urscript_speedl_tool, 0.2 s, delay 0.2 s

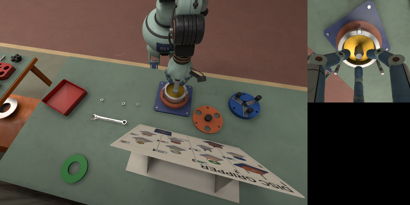R 85 500 354, 0 100 0, -95 0 -31, 37, tips 0 -27 146, 22 13 146, -23 13 146. Base. Camera 614, -2 88 48, 100 2 0

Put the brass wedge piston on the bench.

speedl(in_tool([-0.004, -0.001, 0.057, 0.00, 0.00, 0.00]), a=5)
rq_move(188)
set_thumb([0.000, 0.000, 0.000])
set_index([0.000, 0.000, 0.000])
set_middle([0.000, 0.000, 0.000])
set_base([0.000, 0.000, 0.00])
